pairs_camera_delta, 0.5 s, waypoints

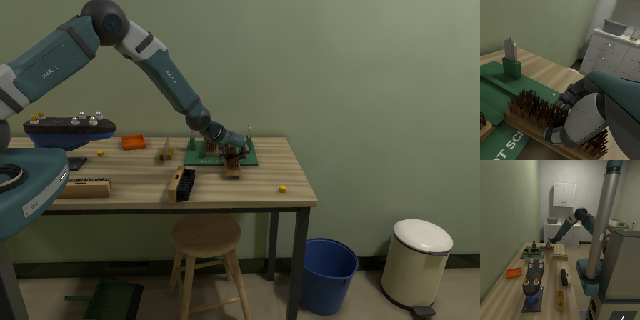R -28 -17 1196, -7 61 79, 99 -8 15, 36, tips 15 21 124, 21 72 125, 4 71 125. Base. Camera 522, 2 -91 -40

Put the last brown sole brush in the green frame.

position x=+0 y=-5 z=+8 rotation rx=+0.1 ry=-0.4 rz=-0.1 grip=-15 thumb thumb_x=+1 thumb_y=+11 thumb_z=-2 index index_x=+0 index_y=-7 index_z=-1 middle middle_x=+0 middle_y=-2 middle_z=-1
